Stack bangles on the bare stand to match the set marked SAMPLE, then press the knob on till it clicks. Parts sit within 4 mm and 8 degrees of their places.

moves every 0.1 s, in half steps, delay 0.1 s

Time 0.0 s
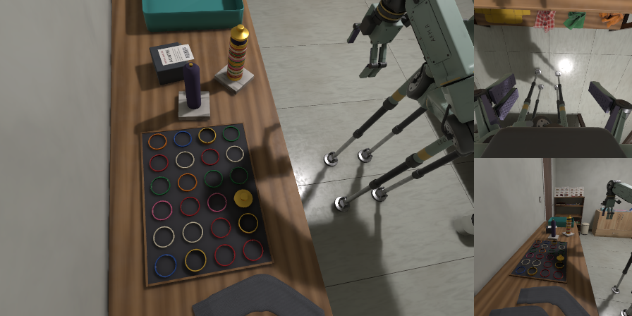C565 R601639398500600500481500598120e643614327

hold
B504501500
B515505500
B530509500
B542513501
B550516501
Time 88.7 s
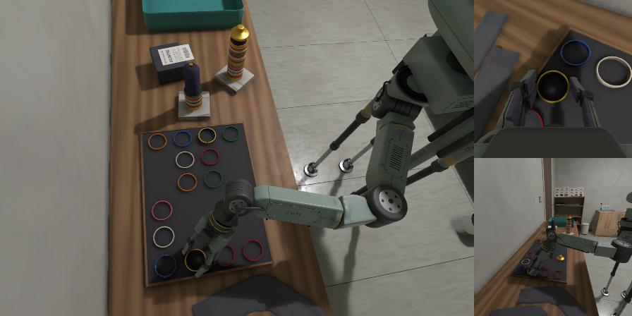C565 R488698265459576450432511573059e604657293

R499482503
R498458508
R497434532500502500500
R495428560502504499500
R493434580500510500500e492474507
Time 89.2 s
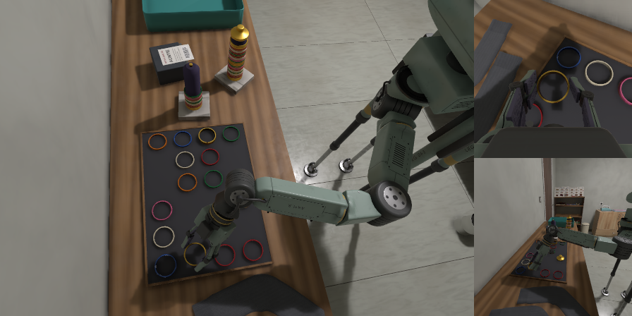C565 R488688270458576450433511574059e603652294

R492446590501516502500e496480505
R490454596501522502500e496478505
R491456597501524502500e494480506
R492458602503524501500
R493462601503524501500
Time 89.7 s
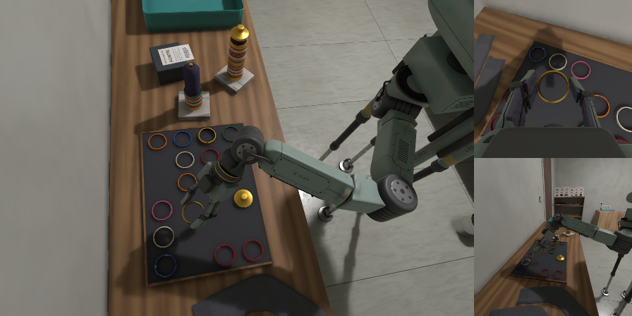C565 R486674296449576459447510584059e603646295

R492460602501526502500
R492460602500526500500
R492460602502526499500
R492460602503524501500e475488517
R492460602503524501500e472490519
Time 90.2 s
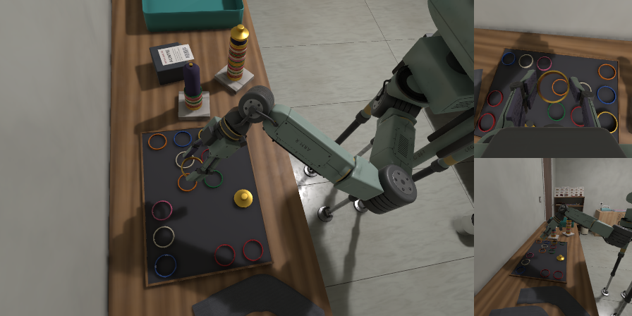C565 R484663323441576473468509594059e599640298

R492462599503526501500e471484521
R492460599503526501500e471486521
R492460599501524502500
R492460602501524502500
R491460600503526501500
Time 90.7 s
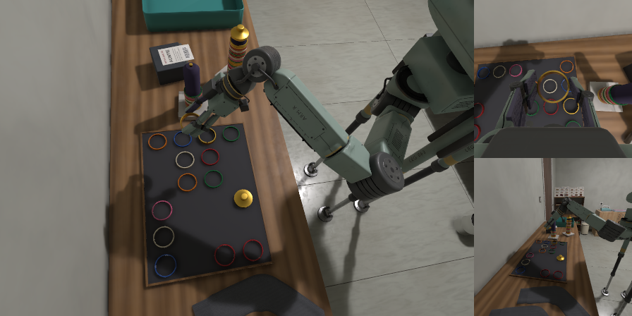C565 R483652352435576489491507599059e590636305

R491460600503526501500
R492462599503524501500
R492462602503520501500
R492468602500514500500e455482554
R492482595500508500500
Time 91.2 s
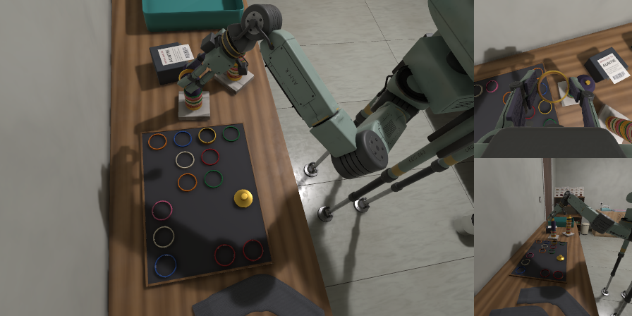C565 R481641380435576504513505599059e580630315

R493494580501504502500
R497506555
R499512526
R499512510
R499510503
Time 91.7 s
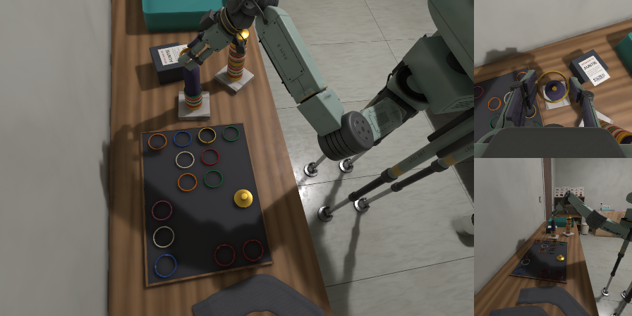C565 R480641395434575506515505599059e573627326

hold
hold
hold
R500520500
R502542499
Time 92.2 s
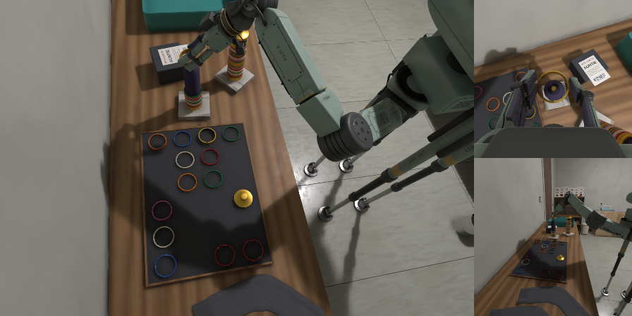C565 R480643396434575506515505599059e573628325

R502552499
R500556500
R500568500
R500578500
R500578500e496542486
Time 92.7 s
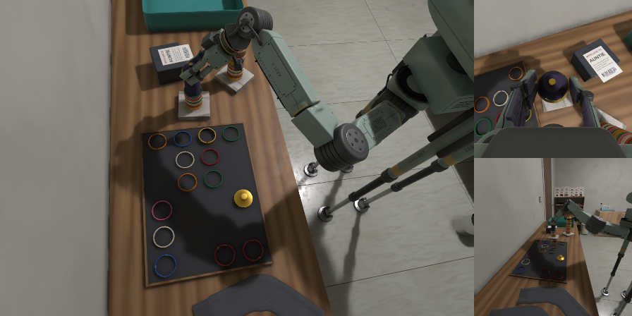C565 R480659395434575506515505599059e573634322

R502574499
R500556500
R500534500
R500518500
R500510500499500498509
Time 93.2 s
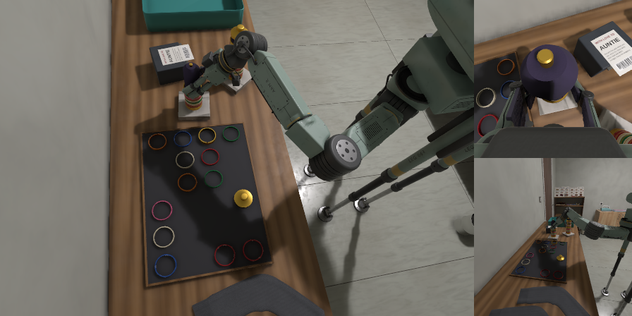C565 R480675396434575506515505599059e572643319

hold
hold
hold
hold
hold
R521496497
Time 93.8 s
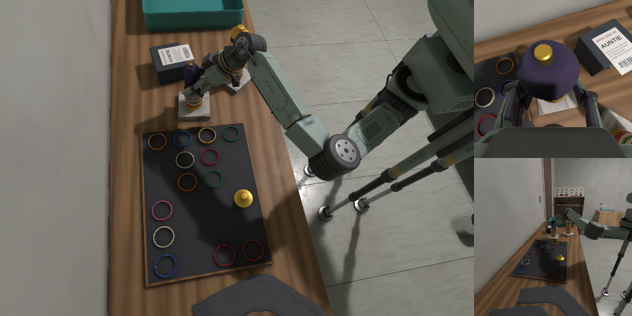C565 R480675396435576506515506599068e572643319

R543490491
R560488480
R564492468500498500500
R553504444500486500500e545502458
R539518420499474498500e544506461
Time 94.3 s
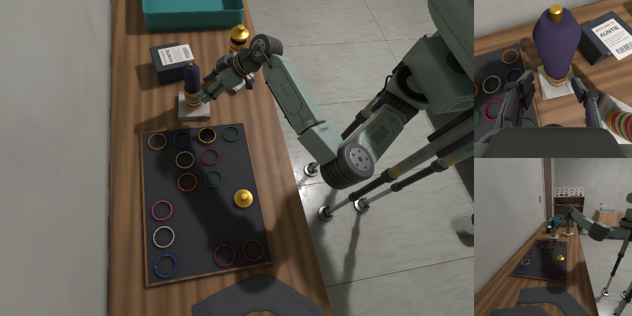C565 R492673391434575505515506599068e579641312

R526526409498468497500e539502468
R518526411496464498500e531498478
R514524416497462499500
R514524416496464498500
R513526414496464498500
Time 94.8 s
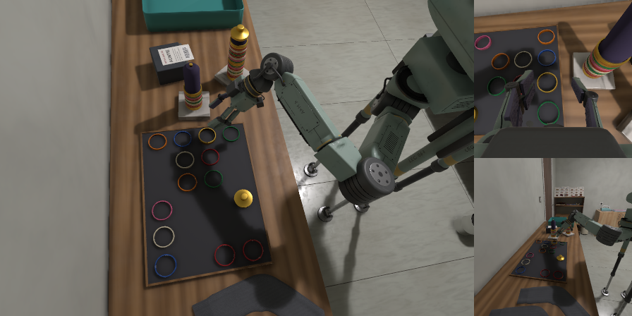C565 R499679368436576485485507599068e589642303

R514524416496464498500
R515526413498462497500e516506488
R515522413499464498500e516510488
R513520419497470499500e522508485
R512514421497476499500
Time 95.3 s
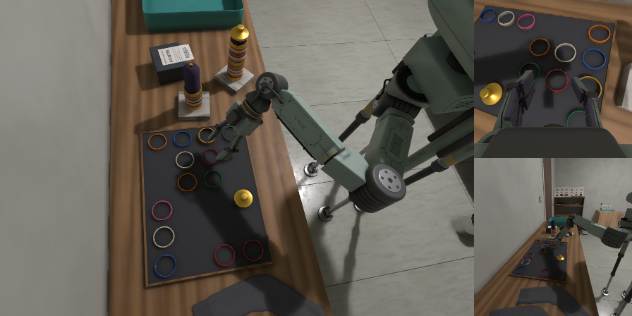C565 R502686344447576463453509588068e595643300

R509508444499486498500
R508504465
R503502482
R501500490
hold
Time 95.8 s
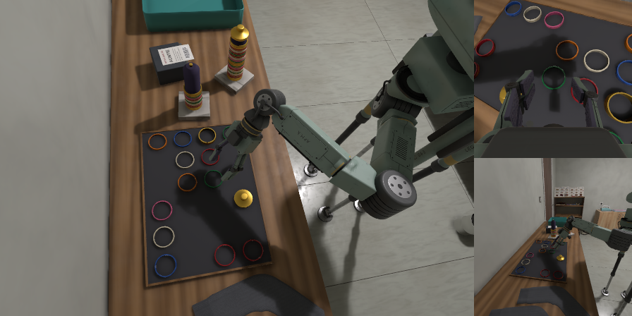C565 R504688330452576457443511581068e601643296

hold
hold
R490508494
R480518486
R474532483
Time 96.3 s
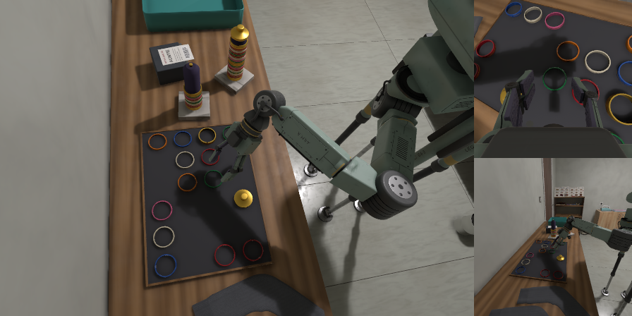C565 R504689329452576456443511581068e601644296

R474538483
R484534488
R495526496
R502516499
R503510501
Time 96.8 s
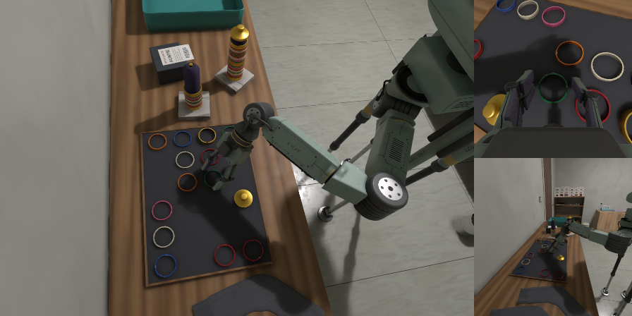C565 R498697326452576456443511581068e599648297

R500504500
hold
R500500500500500500489
hold
hold
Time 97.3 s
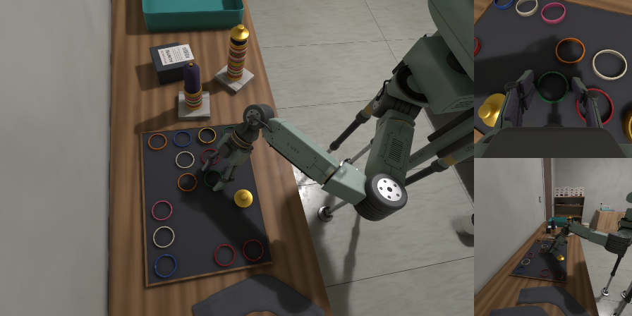C565 R499699326452576456443511581067e599648296

hold
hold
hold
R498502501500500500497
hold
hold
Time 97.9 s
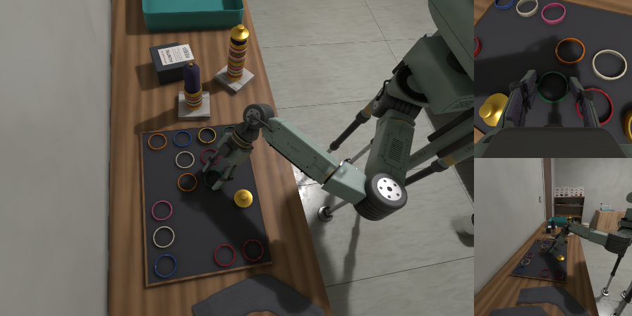C565 R499698326452576456443511581059e599648297

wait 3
R500480500
R499456505e501486502
R494430522500504500500
R487420542501510502500
R482418561501520502500
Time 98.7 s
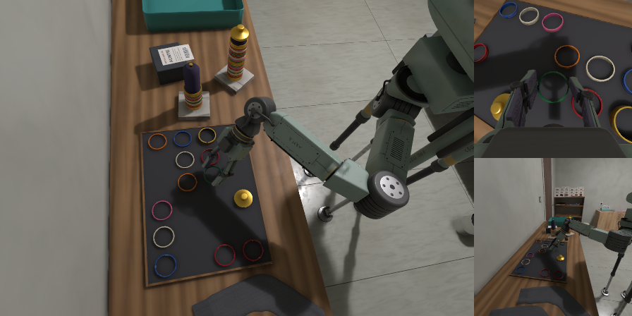C565 R498690328452576457444511582059e598645298

R480422569501528502500
R478428575501530502500
R477430580503532501500e475480521
R477434580503534501500e474488519
R476436578502534503500
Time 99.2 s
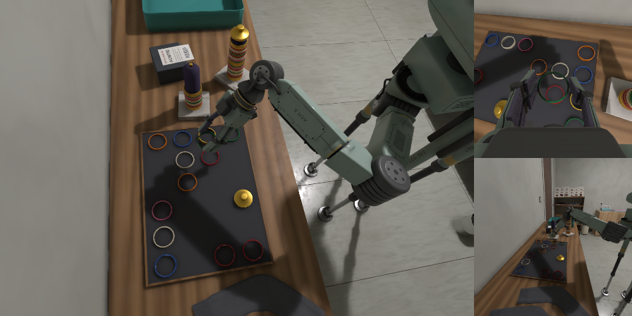C565 R493668348442576471466509594059e593636303

R477436580502532503500
R477434580503532501500
R476434583503534501500
R477438580504532502500
R475440586504530502500
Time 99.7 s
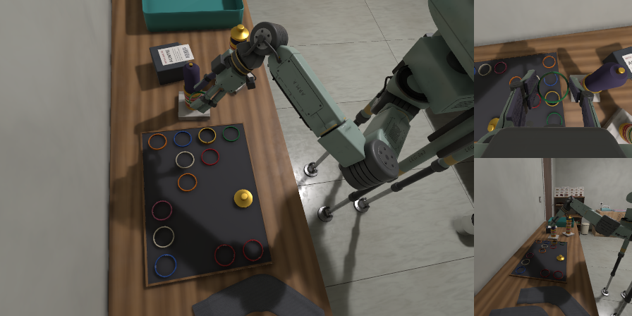C565 R487650370435576492496507600059e585631311

R474448587503526501500e456490548
R476468583501516502500
R479492572501506502500
R486506547
R492514523
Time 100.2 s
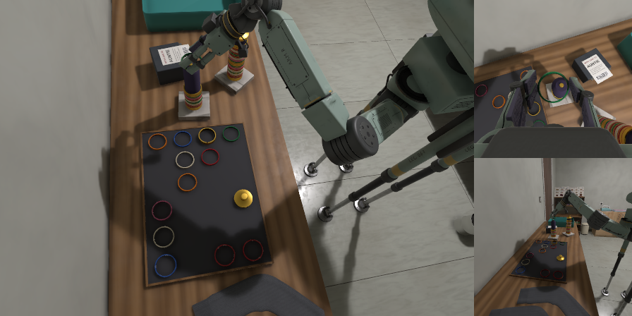C565 R481640393435576506515505599059e574627324

R498512508
R499508503
R500504500
hold
hold
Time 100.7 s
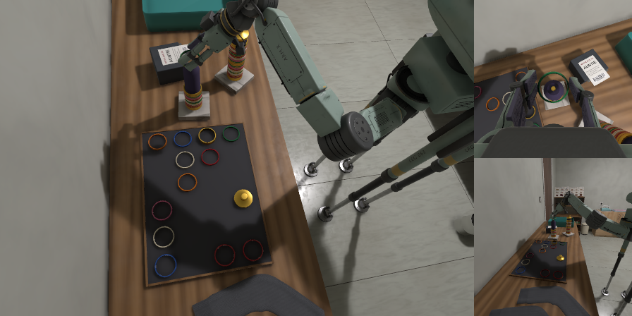C565 R480642396434575506515505599059e573628325

R500518500
R502538499
R502548499
R500552500
R500562500
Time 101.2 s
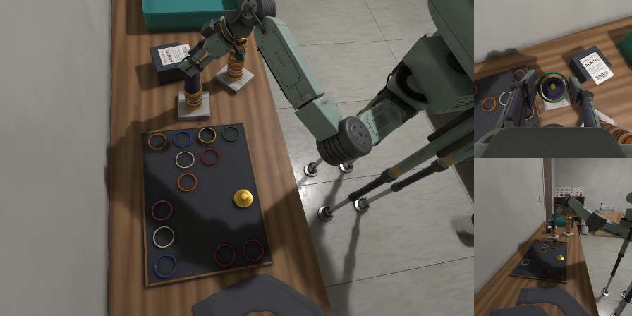C565 R480649396434575506515505599059e573631323

R500572500
R500572500e496540486
R500564500
R500546500
R502530499
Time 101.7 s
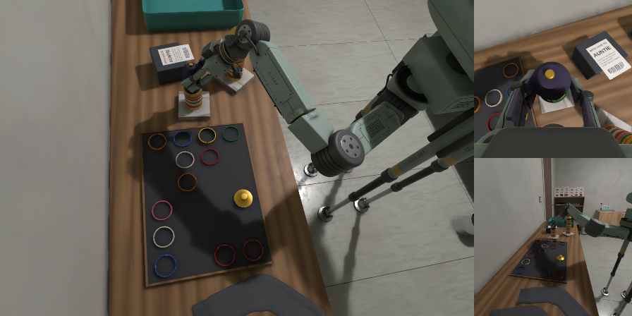C565 R480667396434575507515505599059e572639320

R502516499
R500510500499500498509
hold
hold
hold
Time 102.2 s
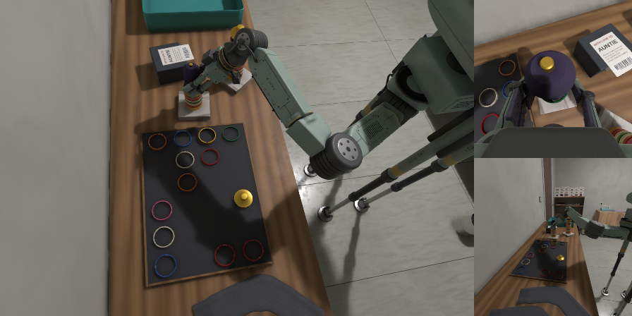C565 R480672396435576506515505599064e572641319

hold
hold
R521496497
R543490494
R554486485
R553490472
